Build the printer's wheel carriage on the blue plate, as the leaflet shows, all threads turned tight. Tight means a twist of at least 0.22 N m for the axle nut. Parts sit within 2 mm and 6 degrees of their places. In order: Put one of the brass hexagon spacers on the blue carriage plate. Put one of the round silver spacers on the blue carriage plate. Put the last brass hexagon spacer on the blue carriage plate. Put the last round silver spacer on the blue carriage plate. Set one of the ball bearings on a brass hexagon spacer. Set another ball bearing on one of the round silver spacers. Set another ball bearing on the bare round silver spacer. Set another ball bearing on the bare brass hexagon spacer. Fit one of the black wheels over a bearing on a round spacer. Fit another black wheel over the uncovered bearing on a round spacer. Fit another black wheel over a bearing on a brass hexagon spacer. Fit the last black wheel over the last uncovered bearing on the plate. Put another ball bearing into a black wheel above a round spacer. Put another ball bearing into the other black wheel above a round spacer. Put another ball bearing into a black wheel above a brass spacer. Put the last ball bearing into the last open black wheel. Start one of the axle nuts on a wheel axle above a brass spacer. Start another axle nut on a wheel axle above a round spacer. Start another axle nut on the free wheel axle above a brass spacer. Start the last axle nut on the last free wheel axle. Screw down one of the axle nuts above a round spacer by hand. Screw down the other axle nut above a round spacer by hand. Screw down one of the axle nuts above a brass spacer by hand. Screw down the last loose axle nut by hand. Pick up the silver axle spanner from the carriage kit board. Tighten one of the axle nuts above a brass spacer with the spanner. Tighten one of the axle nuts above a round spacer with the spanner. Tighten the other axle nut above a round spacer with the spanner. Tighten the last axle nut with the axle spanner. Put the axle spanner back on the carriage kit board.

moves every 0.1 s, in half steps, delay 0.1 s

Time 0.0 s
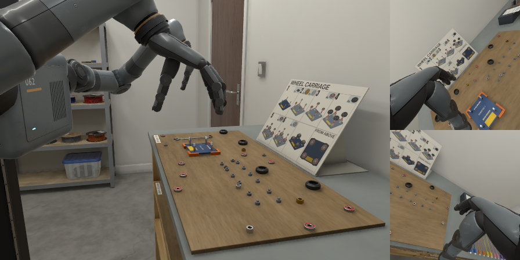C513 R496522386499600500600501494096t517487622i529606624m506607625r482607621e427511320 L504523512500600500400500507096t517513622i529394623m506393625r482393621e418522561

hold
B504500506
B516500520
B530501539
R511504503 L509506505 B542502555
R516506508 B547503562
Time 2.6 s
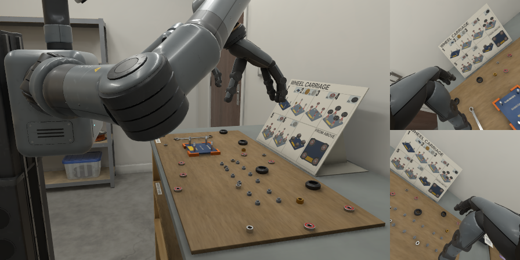C513 R534522420499600499598501519096t517487622i529606623m506607625r482607621e484511339 L510523545500600500402500481096t517513622i529394623m506393625r482393621e415522571

hold
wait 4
Lm500509501r500504501
Lm500534493r502523500
Lm500555472r505557482
Li500501500m500551457r505560457
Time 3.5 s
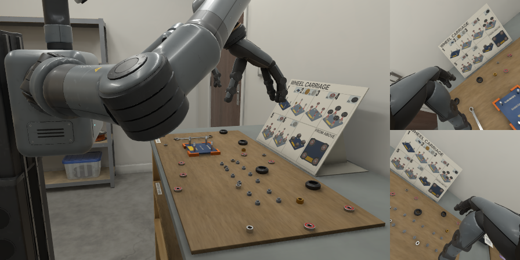C513 R534522421499600499598501519096t517487622i529606623m506607625r482607621e483511339 L510523545500600500402500481091t517513622i529394623m506416622r483408622e415522571

Lm500529462r503541450
hold
Lm500503492
Lm500501494r500500494
Lm500500496r500499496
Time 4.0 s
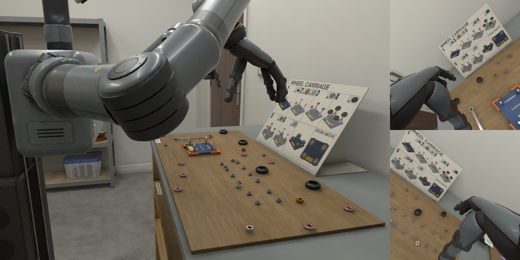C513 R534522421499600499598501519096t517487622i529606623m506607625r482607621e483511339 L510523545500600500402500481071t517513622i529395624m506457579r487461571e415522571

Rm500491501r500497501
Rm500466493r502477499
Ri500499500m500445472r505443481
Rm500449457r505439456
Rm500471462r503460450
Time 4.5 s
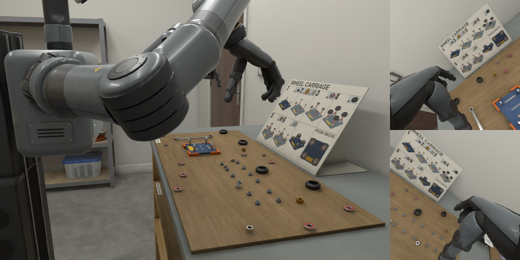C513 R534522421499600499598501519080t517487622i529605624m506561609r486565614e483511339 L510523545500600500402500481071t517513622i529395624m506456575r487460567e415522571

hold
Rm500497492r500498488
Rm500499494r500500494
Rt500504501i499491501 Lt500496501i499509501
R500498500t500509502i499486502 L500498500t500491502i499514502
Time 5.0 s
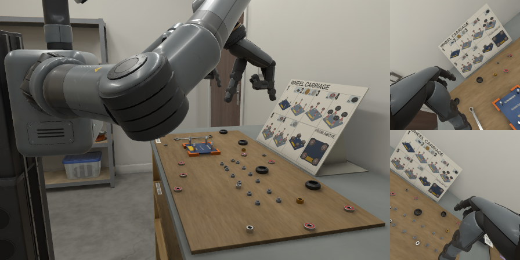C513 R534522421499600499598501519069t517488622i529603624m506543576r487540568e483511339 L510523545500600500402500481069t517512622i529397624m506456575r487460567e415522571

Rt500511502i499484498 Lt500489502i499516498
Rt500512500i499487492 Lt500488500i499513492
Rt500511495i499488486 Lt500489495i499512486
Rt500510492i499489487 Lt500490492i499511487
Rt500512485i499490492 Lt500488485i499510492
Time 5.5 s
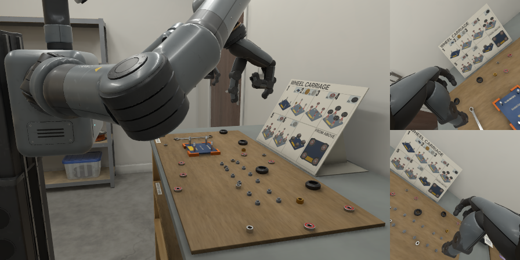C513 R534522421499600499598501519041t517505622i527580614m506543575r487540567e484511339 L510522545500600500402500481041t517495622i527420614m506456575r487460567e415522571

Rt500511488i499490497 Lt500489488i499510497
Rt500510491i499490499 Lt500490491
R500496500t500510497i499495500 Lt500490497i499505500
R500492500t500511499i499495500e500492500 Lt500489499i499505500e498498499
R500488500t500502500i500498499e499486502 Lt500498500i500503499m500500499r500500499
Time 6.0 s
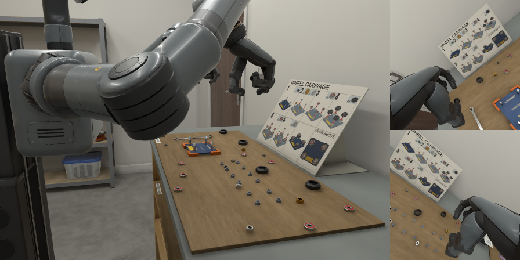C513 R534521421499600499598501519018t517521608i526567609m506543575r487540567e484511339 L510522545500600500402500481019t517479608i526432609m506456575r487460567e415522571

R498482499t501507497i499490495m500500498r500500498e498482499 Lt501492497i499511495m500500497r500500497e491492500
R498478499t500499500i500499500m500501500r500501500e500478500 Lt500501500i500501500m500500499r500500499e491490500
R500474500t500502500r500500501e500474500 Lt500498500m500500501r500500501e489486499
R500470500t499501501i500503502m500500501r500500501e500470500 L500502500i500498502m500500501e488486498
R500466500t501508498i500493497m500500499r500500498e500466500 Lt501491497i499509496m500500498r500500499e488482498
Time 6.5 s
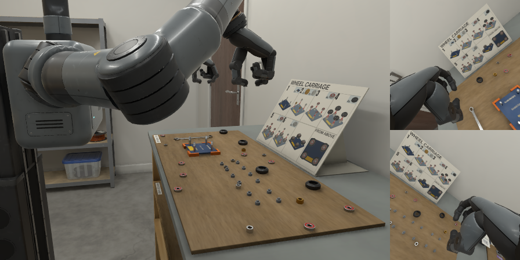C513 R534515421499600499598501519011t517526607i526564609m506544575r487540567e484504339 L511522545500600500402500481011t517474607i526436609m506456575r487460567e412518570

R500464500t500501500i500501500m500500501r500500499e500464500 Lt500499500i500499500m500500501r500500501e486482497
R500460500t500500501i500502501m500500501e500460500 Lm500500501r500500501e486480497
R500458500m500500501r500500501e498458499 Lt499503502r500500501e486478497
R498458499e500458500 L498502499e486478497
R498456499e502460501 Le486478497
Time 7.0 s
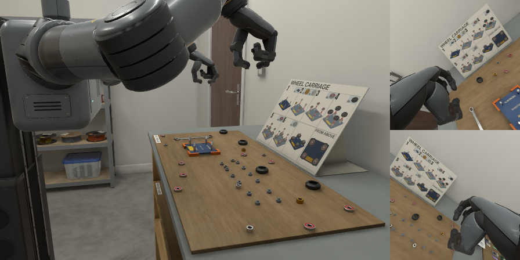C513 R534505421500600499598501519009t517528608i526564609m506544575r487540566e484495339 L511522545500600500402500481010t517472607i526435609m506456575r487460567e410514570

R500454500e502460501 Le487478495
R500456500e502458501 Le487476495
R500458500e500458500 Le487474495
R500460500e500458500 Le487474495
R500460500e500458500 Le487472495
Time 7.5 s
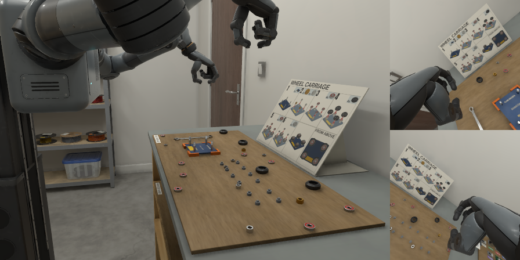C513 R534492420499600499598501519010t517528608i526564609m506544575r487540566e484482340 L510522545500600500402500481010t517472608i526435609m506456575r487460567e405506568

R500464500e498460499 Le487472495
R500466500e496462498 Le488472496
R500470500e498466499 Le491476495
R500474500e500474500 L500498500e493482496
R500480500e500480500 Le495486497
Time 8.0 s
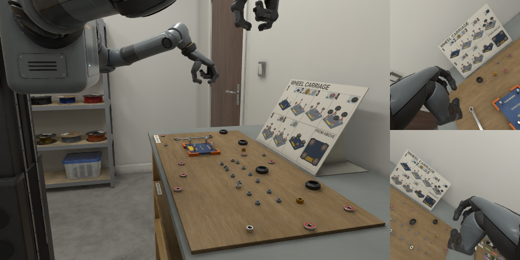C513 R534483421499600499598501519010t517528608i526564609m506544575r487540566e484472339 L510522545500600500402500481010t517472608i526435609m506456575r487460567e403499567

R500484500e500484500
R500488500e500488500
R500492500
hold
hold
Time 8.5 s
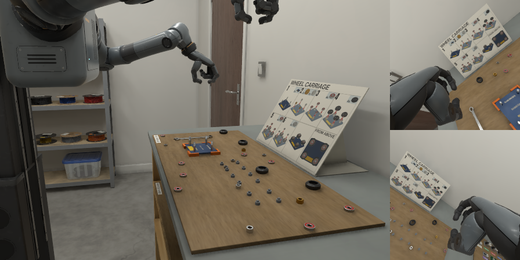C513 R535481421499600499598501519010t517528608i526564609m506544575r487540566e484470339 L511522545500600500402500481010t517472608i526435609m506456575r487460567e402498567

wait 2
R496500503504500502500
R491502509509502505500
R487504516513502509500e497498496
R483506523520504513500e494494494
R478506529527506517500e492500494
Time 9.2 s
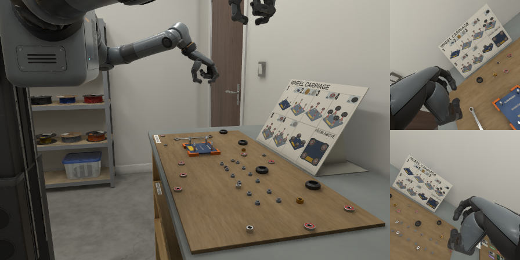C513 R532482424493599509598505517010t517528608i526564609m506544575r487540566e483470339 L511522545500600500402500481010t517472608i526435609m506456575r487460567e402498567

R473504533533510522500e491504491 L498500499
R469498538540512528500e490504490
R464492542545514535500e490506490
R461486543548518541500e488502489
R463476544552524548500e486500488
